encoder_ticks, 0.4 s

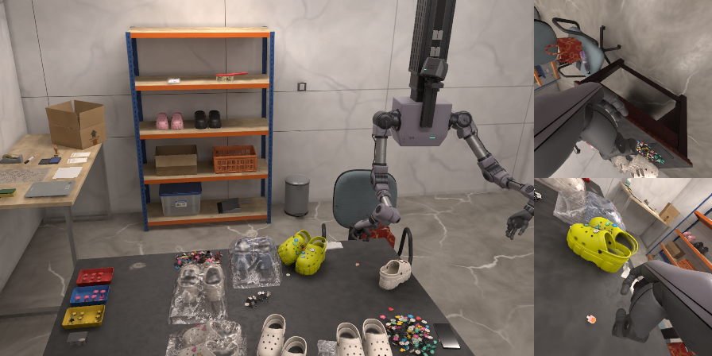R joints 9 1 73 -30 -102 122, 385 -381 157, 0 0 -100, -55 -83 0, 13, tips 15 27 108, 23 66 110, 5 44 74, -11 40 66, -27 38 60. L joints 21 31 75 72 -90 163, 553 367 276, 72 -58 -39, 64 33 69, 42, tips 15 -18 124, 23 -75 126, 5 -75 125, -11 -41 66, -27 -38 60. Torso joints 667. Base. Camera 2637 -1012 1478, -92 5 -39, 5 100 1
2153,2060,2873,1709,886,3439,13,15,27,108,23,66,110,5,44,74,-11,40,66,-27,38,60,2282,2399,2898,2863,1026,3904,42,15,-18,124,23,-75,126,5,-75,125,-11,-41,66,-27,-38,60,667,0,0,2048

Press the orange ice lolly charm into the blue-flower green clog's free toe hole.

2152,2060,2881,1708,879,3435,13,16,27,108,22,66,110,5,44,74,-11,41,66,-27,38,59,2281,2402,2907,2866,1024,3912,42,15,-18,125,23,-75,125,5,-75,125,-11,-41,65,-27,-38,59,624,0,0,2048
